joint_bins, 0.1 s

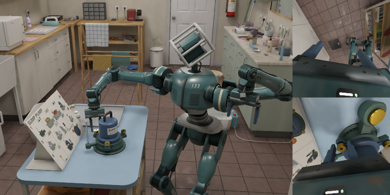R joints 97 70 -100 95 -80 72 -27, 492 -363 79, 19 22 -96, -76 64 0, 36. L joints 168 70 -135 102 119 -115 29, 331 402 319, 0 0 -100, 0 -100 0, 110. Torso joints 325. Base. Camera 1560 783 924, -74 -55 -39, -59 80 0

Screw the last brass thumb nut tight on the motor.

124 121 132 115 137 139 79 98 128 128 128 128 128 128 128 255 128 128 128 128
